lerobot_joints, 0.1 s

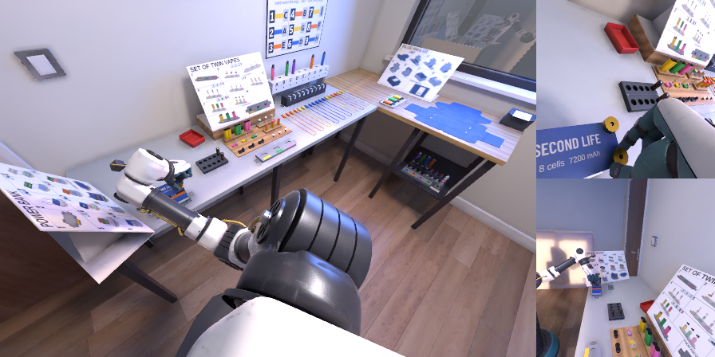R joints 24 11 96 -24 -103 60, 482 -394 101, 0 0 -100, 31 -95 0, 6, tips 15 31 124, 16 60 126, 7 45 62, -10 43 56, -22 42 51. Torso joints 348. Base. Head -69 47. Camera 37 -78 647, 22 -63 -74, -93 -36 3
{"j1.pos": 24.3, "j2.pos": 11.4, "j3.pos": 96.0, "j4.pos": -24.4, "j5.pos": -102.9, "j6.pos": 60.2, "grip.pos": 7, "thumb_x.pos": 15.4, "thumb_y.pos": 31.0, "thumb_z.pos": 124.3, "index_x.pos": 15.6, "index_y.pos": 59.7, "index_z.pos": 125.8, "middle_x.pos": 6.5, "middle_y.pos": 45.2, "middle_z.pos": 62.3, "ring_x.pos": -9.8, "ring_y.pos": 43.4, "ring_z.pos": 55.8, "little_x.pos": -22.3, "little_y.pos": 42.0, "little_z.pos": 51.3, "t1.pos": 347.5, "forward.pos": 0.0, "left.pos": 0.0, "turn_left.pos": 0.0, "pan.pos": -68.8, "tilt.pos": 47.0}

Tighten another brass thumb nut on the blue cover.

{"j1.pos": 25.3, "j2.pos": 10.8, "j3.pos": 94.4, "j4.pos": -26.0, "j5.pos": -104.2, "j6.pos": 62.8, "grip.pos": 0, "thumb_x.pos": 24.7, "thumb_y.pos": 67.1, "thumb_z.pos": 107.3, "index_x.pos": 22.2, "index_y.pos": 27.0, "index_z.pos": 109.5, "middle_x.pos": 6.5, "middle_y.pos": 45.3, "middle_z.pos": 62.2, "ring_x.pos": -9.9, "ring_y.pos": 43.6, "ring_z.pos": 55.4, "little_x.pos": -22.0, "little_y.pos": 42.0, "little_z.pos": 51.4, "t1.pos": 347.6, "forward.pos": -0.1, "left.pos": 0.0, "turn_left.pos": 0.0, "pan.pos": -68.8, "tilt.pos": 47.0}
